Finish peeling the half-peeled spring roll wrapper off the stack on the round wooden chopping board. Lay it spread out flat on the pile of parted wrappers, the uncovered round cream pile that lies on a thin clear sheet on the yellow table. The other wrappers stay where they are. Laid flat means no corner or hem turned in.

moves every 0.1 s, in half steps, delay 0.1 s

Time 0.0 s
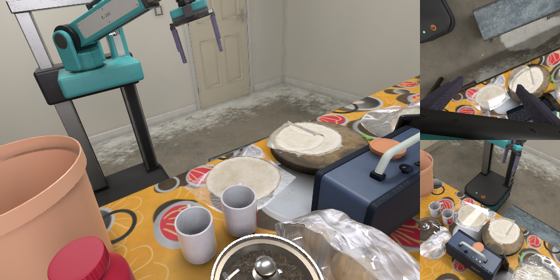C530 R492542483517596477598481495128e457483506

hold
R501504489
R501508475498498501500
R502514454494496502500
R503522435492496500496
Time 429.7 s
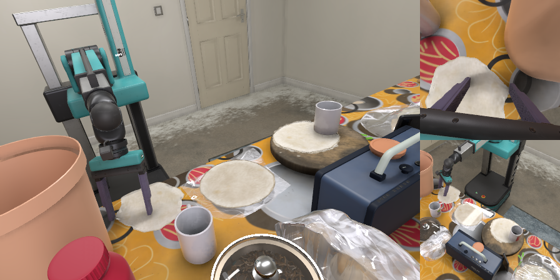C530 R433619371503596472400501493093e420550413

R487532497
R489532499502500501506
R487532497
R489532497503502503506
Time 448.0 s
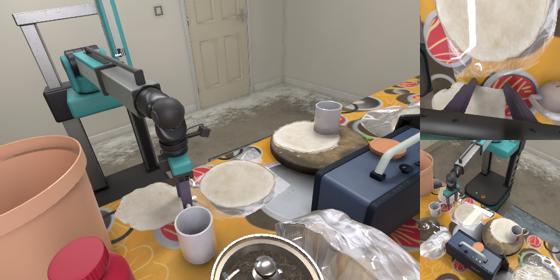C530 R471620379497600499535500406068e459549399

hold
hold
hold
R506506498
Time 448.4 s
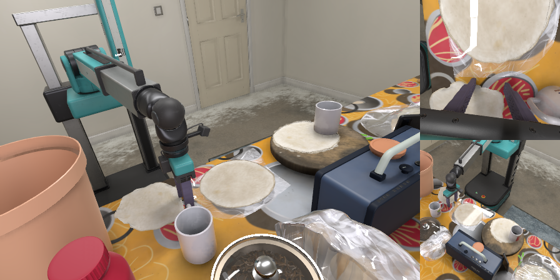C530 R471620378498600500538501408067e459549398

R508502500501500496472
R501484498499510496500
R493466498498518494466
R485466498501518496500
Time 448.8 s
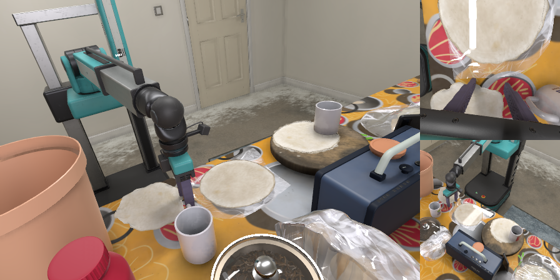C530 R472618378499600500534500406068e458548398

R479484498501514498474
R485506498
R496520499500504500506
R500524500
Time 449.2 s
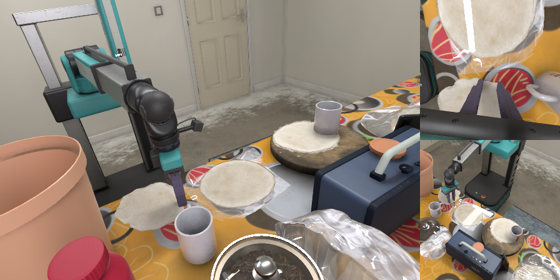C530 R469615378501600500526500403039e454544398

R500520500500500500500
R500512500
hold
hold
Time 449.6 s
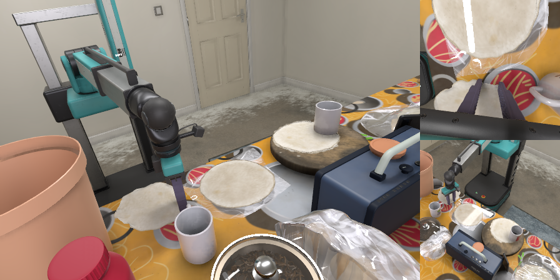C530 R469619378501600501526500403039e454548398

hold
R500504500
R500508500
R500514500
R500516500
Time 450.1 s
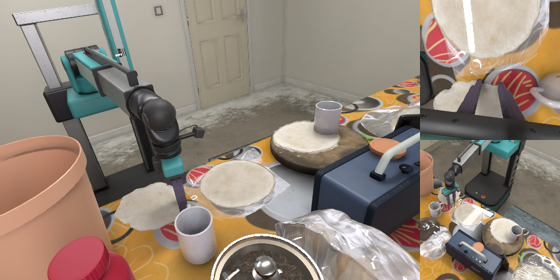C530 R469620378501600500526500403039e454548398

R500520500
R500524500
R500526500
hold
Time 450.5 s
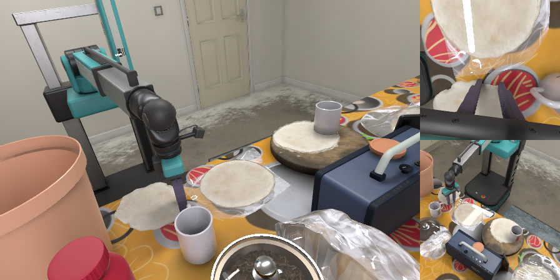C530 R469620378501600500526500403039e454549398

hold
R500528500
R500530500
R500532500502500499505
hold
R500534500500500500510
hold
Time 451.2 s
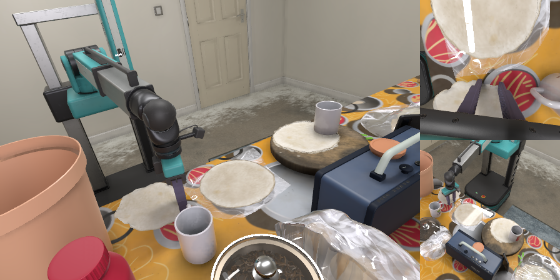C530 R469620378501600500526500403039e454549398

R500534500502500499515
R498534501
R498534501501502498507
hold
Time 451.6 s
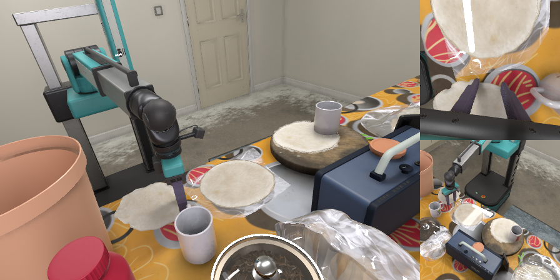C530 R469620378501600500526500403057e454549398

R500534500502500499507
hold
R499534498500500500507
hold
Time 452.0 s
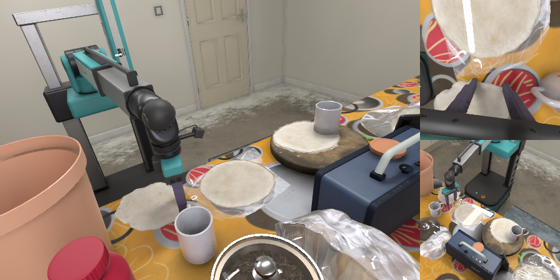C530 R468620378501600500525500403067e454549398

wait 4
R500532500502500499497
hold
R501530502500500500495
R502530501
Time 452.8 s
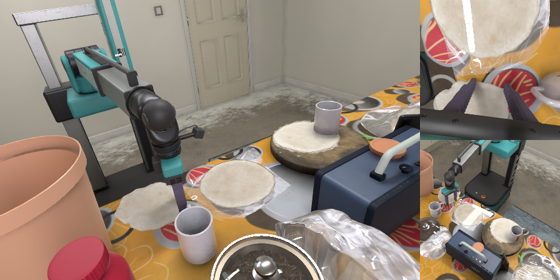C530 R468620378501600500525500403068e454549398

R502530501502498499492
R504528501501498498500
R504528501501498498495
hold
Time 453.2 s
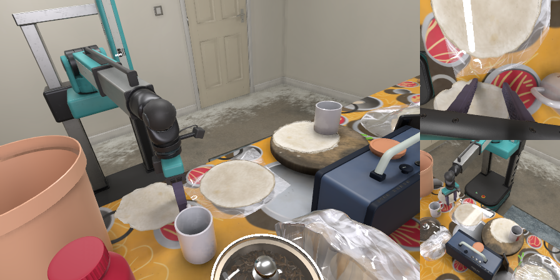C530 R469620378501600500526500403055e454549398

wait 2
R498502499
R494498500
R482482501
R468462503500500500528
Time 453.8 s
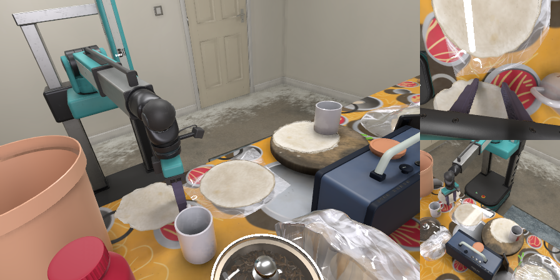C530 R468620378501600501526501404055e453548398

R461454501
R458458499500500500540
R461464501500500500540
R467470501501500502540
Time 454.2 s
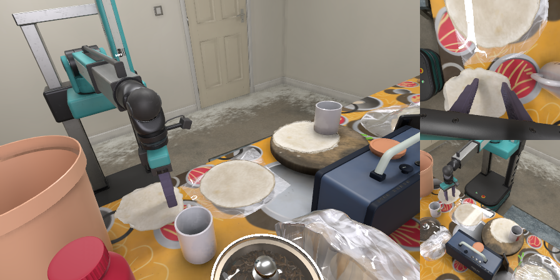C530 R461611378501600501526500404055e446541399

R481484499501500502526
hold
hold
hold
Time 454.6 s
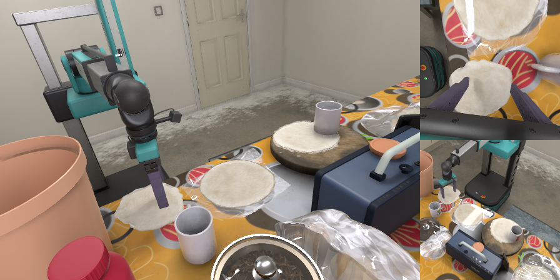C530 R456607378501600501526501404100e443538399

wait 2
R498500501498502501500
R496500501498506501500
R496500501499508498500
R496500499499510498500
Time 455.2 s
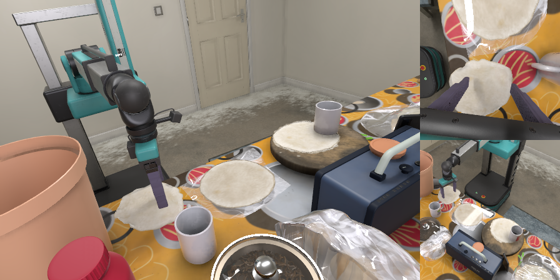C530 R456607379500600500525500403100e442538400

R496500499498510499500
R496500499498512499500
R496500499498514499500
R496500499498516499500
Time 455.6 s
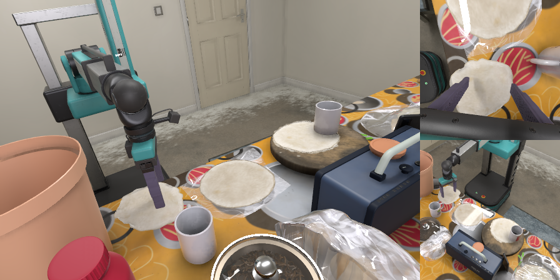C530 R455607378502600499517499402100e441537401

R496500499498516499500
R494500500497518497500
R494502500497520497500
R494502500497524497497
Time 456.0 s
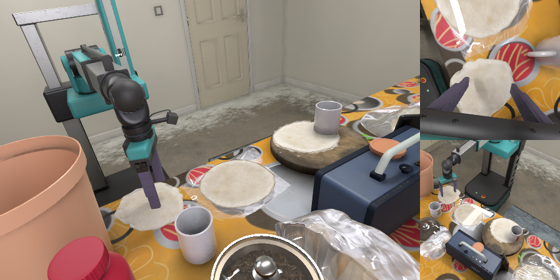C530 R454607378503600497505497400100e439538402

R493500498497526497500
R493500496497526497500
R493500496495528497500
R493500496495532497500
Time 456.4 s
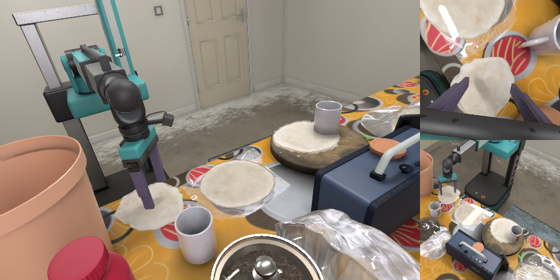C530 R452607378504600494487494401097e437538404

R493500498495534497500
R491500496495534495497
R491500496495534495500
R491500496495536495500
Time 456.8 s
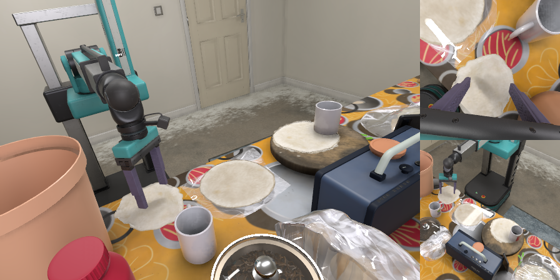C530 R451607377505599489464491407094e435538406

R493500496495536497500
R493502496495536497497
R493502496495538495500
R490500494495538495500
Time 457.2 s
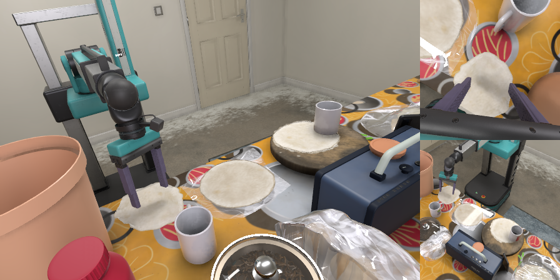C530 R449607376504599484441489420091e434539409

R491500496495538495500
R491500496495538495500
R490502494493538496500
R490500494495538495497
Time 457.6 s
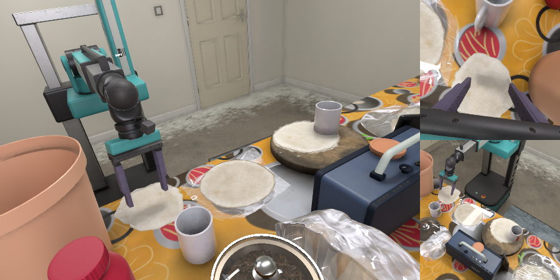C530 R447608376503598480423489438091e433539411

R491500496495538495500
R491500496495536495496
R491502496495536497500
R490502494495536497500
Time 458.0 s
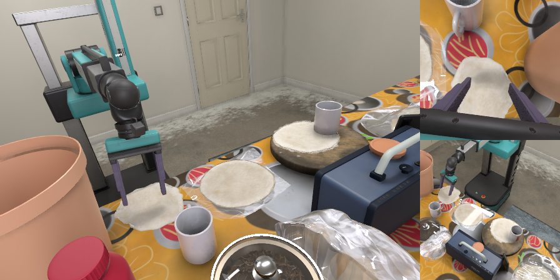C530 R445608375499597475407490465091e433540414

R492500494495536495500
R490500494495536495500
R491500496495534495500
R491502496495534497500
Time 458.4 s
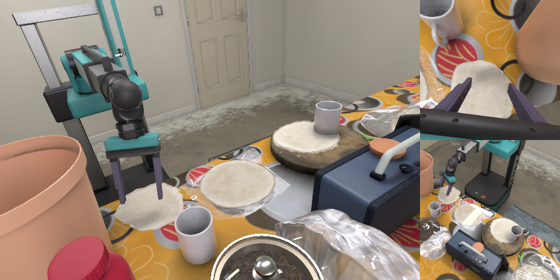C530 R443608373495596472401492491087e434540414

R491500496495532497497
R491500496495530497500
R491500496495530497500
R491500496495528497500
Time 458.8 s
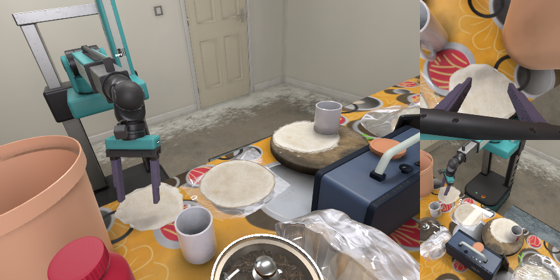C530 R442608373491595470401494512087e435541415

R491500496497526497500
R491502496497526497500
R491502496497524497500
R491500496497522497500
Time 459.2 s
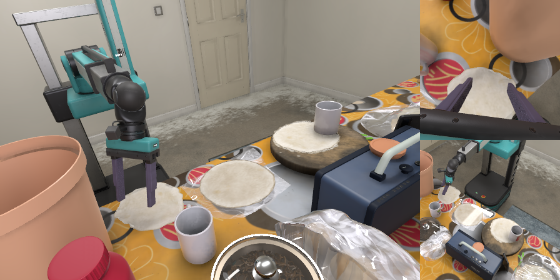C530 R439608372486594470406497534084e435542414

R491500496498520499500
R493500496498516499500
R493502496498510499500
R493500496
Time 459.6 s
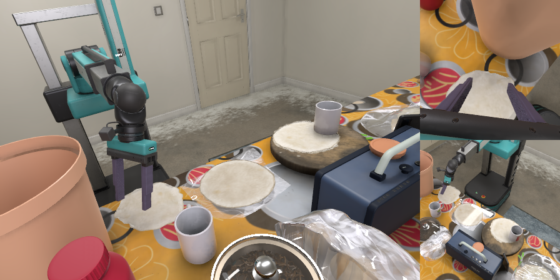C530 R438608371483594470412500547084e436542413

R495500497
hold
hold
R498500499
R495500497
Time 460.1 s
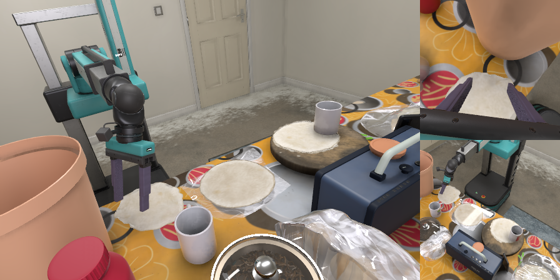C530 R436608371483594470413500549084e435542413

R493502498
R493502498
R495500497
R495500497
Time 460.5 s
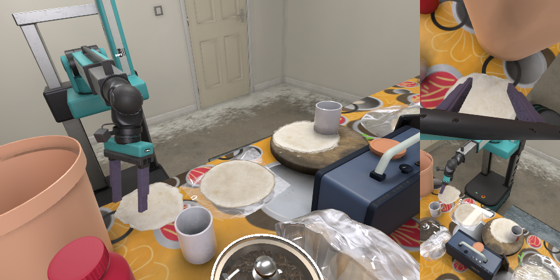C530 R435609370483594470413500549084e434543413

R495500497
R495500497
R497500497
R497500497
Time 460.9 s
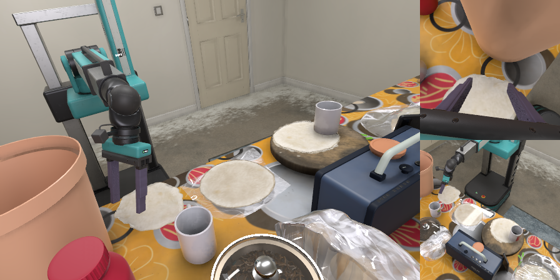C530 R434609370483594470413500549084e433543412

R496502499
R496502499
R498500499
R498500499
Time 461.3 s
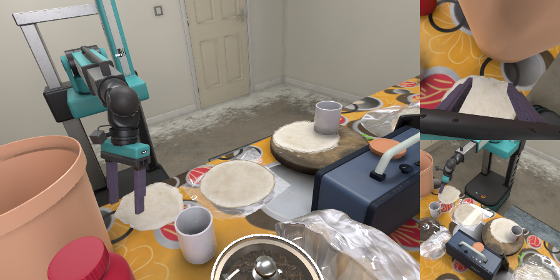C530 R433609369483594470413500549084e432543412

R498500499
hold
hold
hold
R493506491500504500492
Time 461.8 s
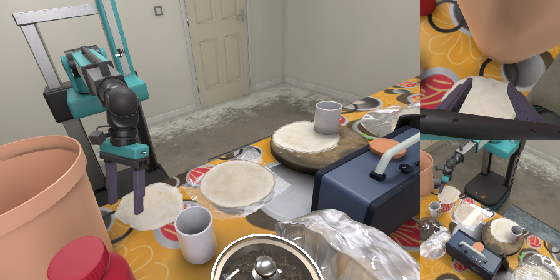C530 R433609369483594470413500549084e432543412

R485512483500508500487
R481520478500512500500
R482524480500510500490
R489526489500506500500
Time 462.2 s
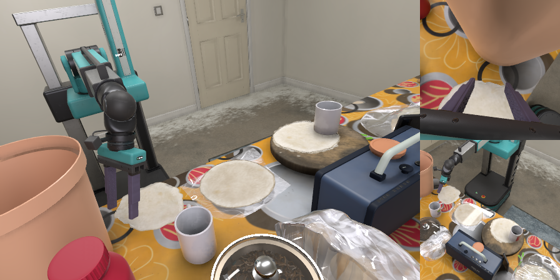C530 R431611366482594471415500553071e431545408

R497524497500502500506
R500520500
R500516500
R500510500
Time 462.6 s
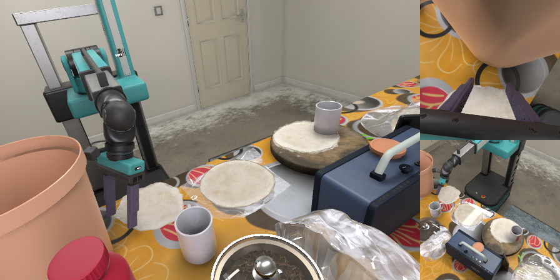C530 R429616365481594471417500555077e430549407

hold
hold
R500500500
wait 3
R500502500
R500508500
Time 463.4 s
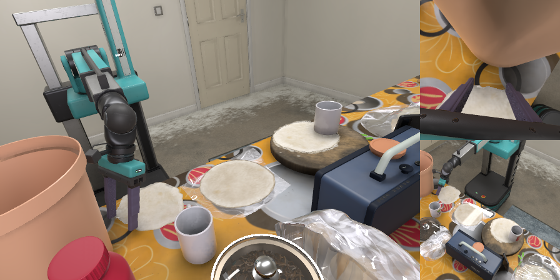C530 R429618365481594471417500555077e430550407

R500514500
R500514500
R500518500
R500524500
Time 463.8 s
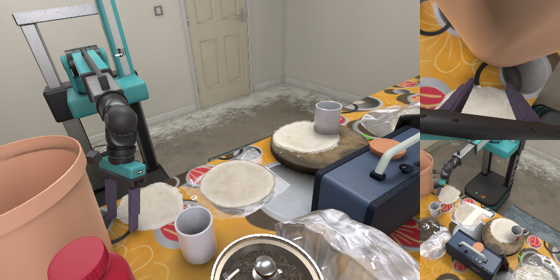C530 R429619365481594471417500555077e430551407

R500526500
hold
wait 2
R500530500502500501500
R501530498502500501506
